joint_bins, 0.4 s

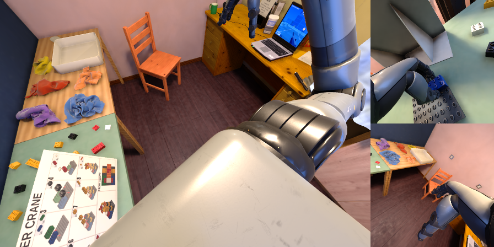R joints -22 67 66 128 89 -101 13, 356 -491 527, 0 0 -100, 100 0 0, 96, tips 17 -13 122, 29 106 123, 6 107 125, -18 107 121. L joints -9 55 -1 76 92 -86 -115, 315 511 26, 0 2 -100, 8 100 2, 26, tips 17 -24 123, 25 -66 124, 6 -66 124, -14 -43 57. Torso joints 779. Base. Camera 100 -45 737, 38 -34 -86, -66 -75 0

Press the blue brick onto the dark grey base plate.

128 128 128 128 128 128 128 255 128 128 128 128 128 128 128 128 128 128 128 128 125 130 130 132 129 127 130 83 127 141 131 128 120 130 128 120 130 128 128 128 128 128 128 128
